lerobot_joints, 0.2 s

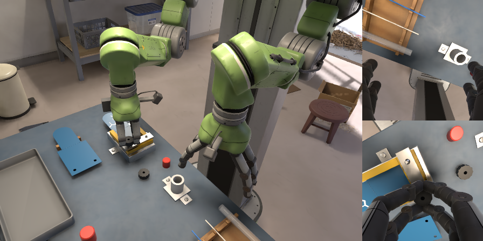R joints -24 -24 54 84 118 150 83, 393 -61 888, 0 0 -100, 52 85 0, 0, tips 19 -5 146, 18 6 147, -18 5 145, -18 -6 146. L joints 0 -55 87 80 121 147 -136, 360 199 943, 0 0 -100, 23 -97 0, 126, tips 18 74 147, 18 -74 147, -18 -74 147, -18 74 147. Torso joints 747. Base. Camera 705 375 1377, -60 -50 -62, -67 74 5
{"right_j1.pos": -23.7, "right_j2.pos": -23.9, "right_j3.pos": 53.6, "right_j4.pos": 83.8, "right_j5.pos": 118.0, "right_j6.pos": 150.1, "right_j7.pos": 83.2, "right_grip.pos": 0, "right_thumb_x.pos": 19.1, "right_thumb_y.pos": -4.5, "right_thumb_z.pos": 145.6, "right_index_x.pos": 18.4, "right_index_y.pos": 6.1, "right_index_z.pos": 146.6, "right_middle_x.pos": -18.4, "right_middle_y.pos": 5.3, "right_middle_z.pos": 145.3, "right_ring_x.pos": -18.4, "right_ring_y.pos": -5.7, "right_ring_z.pos": 146.2, "left_j1.pos": 0.2, "left_j2.pos": -55.0, "left_j3.pos": 87.3, "left_j4.pos": 79.7, "left_j5.pos": 121.0, "left_j6.pos": 146.5, "left_j7.pos": -135.9, "left_grip.pos": 100, "left_thumb_x.pos": 18.4, "left_thumb_y.pos": 74.0, "left_thumb_z.pos": 146.6, "left_index_x.pos": 18.4, "left_index_y.pos": -74.1, "left_index_z.pos": 146.5, "left_middle_x.pos": -18.4, "left_middle_y.pos": -74.1, "left_middle_z.pos": 146.5, "left_ring_x.pos": -18.4, "left_ring_y.pos": 74.1, "left_ring_z.pos": 146.5, "t1.pos": 746.8, "forward.pos": 0.0, "left.pos": 0.0, "turn_left.pos": 0.0}

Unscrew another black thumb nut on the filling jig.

{"right_j1.pos": -23.7, "right_j2.pos": -27.0, "right_j3.pos": 59.2, "right_j4.pos": 79.6, "right_j5.pos": 121.1, "right_j6.pos": 146.2, "right_j7.pos": 56.0, "right_grip.pos": 0, "right_thumb_x.pos": 18.8, "right_thumb_y.pos": 7.5, "right_thumb_z.pos": 139.0, "right_index_x.pos": 18.4, "right_index_y.pos": -14.0, "right_index_z.pos": 135.5, "right_middle_x.pos": -18.4, "right_middle_y.pos": -11.8, "right_middle_z.pos": 135.9, "right_ring_x.pos": -18.4, "right_ring_y.pos": 13.3, "right_ring_z.pos": 136.2, "left_j1.pos": 0.1, "left_j2.pos": -55.0, "left_j3.pos": 87.3, "left_j4.pos": 79.8, "left_j5.pos": 121.0, "left_j6.pos": 146.5, "left_j7.pos": -135.8, "left_grip.pos": 100, "left_thumb_x.pos": 18.4, "left_thumb_y.pos": 74.0, "left_thumb_z.pos": 146.6, "left_index_x.pos": 18.4, "left_index_y.pos": -74.1, "left_index_z.pos": 146.5, "left_middle_x.pos": -18.4, "left_middle_y.pos": -74.1, "left_middle_z.pos": 146.5, "left_ring_x.pos": -18.4, "left_ring_y.pos": 74.1, "left_ring_z.pos": 146.5, "t1.pos": 746.9, "forward.pos": 0.0, "left.pos": 0.0, "turn_left.pos": 0.0}
